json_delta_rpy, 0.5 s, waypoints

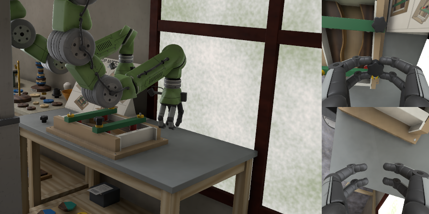R 468 -224 894, 0 0 -100, 92 40 0, 32, tips 18 -24 130, 18 24 130, -18 24 130, -18 -24 130. L 545 104 935, 0 0 -100, 100 6 0, 14, tips 18 15 129, 18 -14 129, -18 -15 128, -18 16 129. Base. Camera -623 -1185 1333, 71 66 -24, 69 -73 4

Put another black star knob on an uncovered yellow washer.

{"right": {"position": {"x": 0.0, "y": -0.4, "z": -0.2}, "thumb": {"thumb_x": 0.0, "thumb_y": 0.1, "thumb_z": 0.0}, "index": {"index_x": 0.0, "index_y": 1.0, "index_z": -0.4}, "middle": {"middle_x": 0.0, "middle_y": 0.5, "middle_z": -0.1}, "ring": {"ring_x": 0.0, "ring_y": 0.1, "ring_z": 0.1}}, "left": {"position": {"x": 4.3, "y": -91.6, "z": -18.6}, "rotation": {"roll": -0.5, "pitch": 0.2, "yaw": -6.0}, "grip": 0.00, "thumb": {"thumb_x": 0.0, "thumb_y": -4.5, "thumb_z": -2.0}, "index": {"index_x": 0.0, "index_y": 8.5, "index_z": -4.0}, "middle": {"middle_x": 0.0, "middle_y": 9.7, "middle_z": -4.9}, "ring": {"ring_x": 0.0, "ring_y": -11.6, "ring_z": -5.8}}, "base": {"forward": 0.1, "left": 0.0, "turn_left": 0.0}}
